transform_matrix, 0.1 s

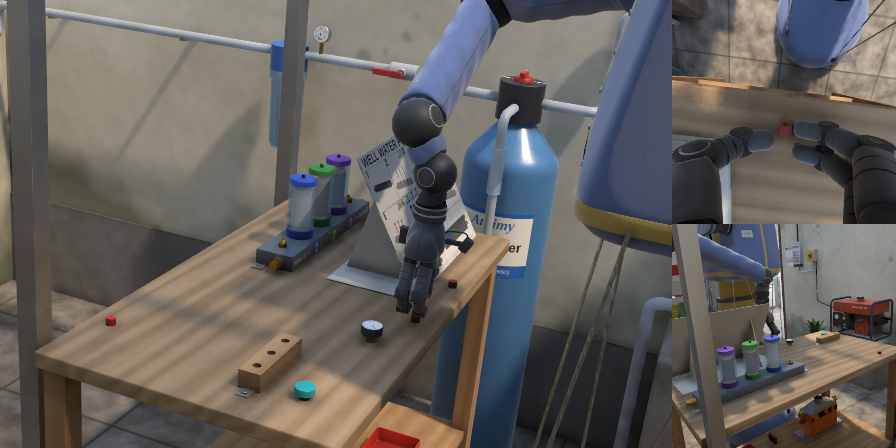R 465 -175 27, 1 1 -100, -7 100 1, 21, tips 0 -23 158, 15 21 160, -15 21 160. Base. Camera -21 1427 798, 36 -87 -35, -91 -41 8
matrix: -0.998 -0.068 0.010 0.465 -0.068 0.998 0.009 -0.175 -0.011 0.009 -1.000 0.027; gripper: 0.021; thumb: 0.000 -0.023 0.158; index: 0.015 0.021 0.160; middle: -0.015 0.021 0.160
base: 0.000 0.000 0.000

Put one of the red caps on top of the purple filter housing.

matrix: -0.998 -0.065 0.010 0.465 -0.065 0.998 0.010 -0.176 -0.010 0.009 -1.000 0.022
